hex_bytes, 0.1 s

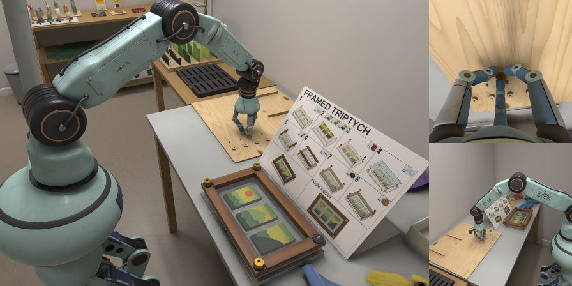R 119 650 981, 0 100 0, 95 0 -32, 15, tips 0 -14 146, 13 8 146, -15 9 146. Base. Camera 1478, 0 59 81, 100 1 0

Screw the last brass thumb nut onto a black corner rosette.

8018017D7800800800FF980080080080780E7FF800800800800800800
